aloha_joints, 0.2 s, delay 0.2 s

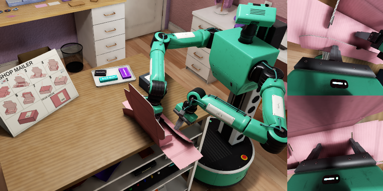R joints 99 1 -104 66 -85 75 -123, 690 84 876, 18 2 -98, 12 -99 0, 96. L joints 84 50 -79 113 74 -84 80, 595 208 904, 33 -8 -94, 26 -95 18, 0. Torso joints 518. Base. Camera 1169 931 1864, -35 -68 -64, -90 44 3
[1.462, 0.867, -1.377, 1.979, 1.283, -1.471, 1.400, 0.00, 1.720, 0.020, -1.811, 1.149, -1.490, 1.317, -2.141, 0.88, 0.518, 0.000, 0.000, 0.000]

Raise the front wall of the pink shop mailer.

[1.452, 0.840, -1.396, 1.891, 1.350, -1.456, 1.337, 0.00, 1.698, 0.013, -1.821, 1.134, -1.493, 1.305, -2.159, 0.88, 0.516, 0.000, 0.000, 0.000]
